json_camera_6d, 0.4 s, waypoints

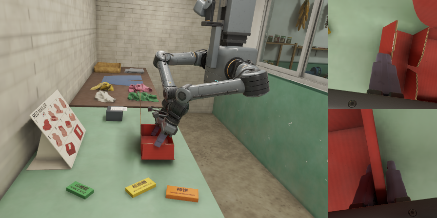R -65 147 1464, -45 83 34, -9 -42 90, 17. L -28 167 1128, -48 84 24, -10 -33 94, 0. Base. Camera 643, 7 -94 -32
{"right": {"position": [-0.065, 0.147, 1.464], "rotation": [-0.888, -0.377, -0.264, -0.092, -0.417, 0.904], "gripper": 0.017}, "left": {"position": [-0.028, 0.167, 1.128], "rotation": [-0.869, -0.432, -0.239, -0.096, -0.328, 0.940], "gripper": 0.000}, "base": [0.000, 0.000, 0.000]}

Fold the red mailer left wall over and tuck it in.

{"right": {"position": [-0.066, 0.152, 1.468], "rotation": [-0.865, -0.411, -0.287, -0.086, -0.442, 0.893], "gripper": 0.013}, "left": {"position": [-0.032, 0.147, 1.156], "rotation": [-0.868, -0.434, -0.243, -0.096, -0.334, 0.938], "gripper": 0.043}, "base": [0.000, 0.000, 0.000]}
